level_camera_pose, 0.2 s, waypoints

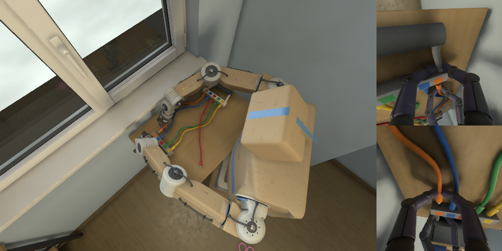R -175 1038 435, -28 95 -13, 71 12 -69, 5, tips 0 -11 145, 0 11 146. L -244 1040 368, -6 89 45, -66 -38 65, 8, tips 0 14 145, 0 -11 145. Base. Camera 1061, -2 92 40, 100 2 0
R456760359472595487571512431005t500500500i500500500 L439760342494589545434462565008t500500500i500500500 B500500500

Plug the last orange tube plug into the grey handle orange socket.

R455759356471595487571512431000t500519490i500472485 L439760342495589545436463567000t500489495i500515493
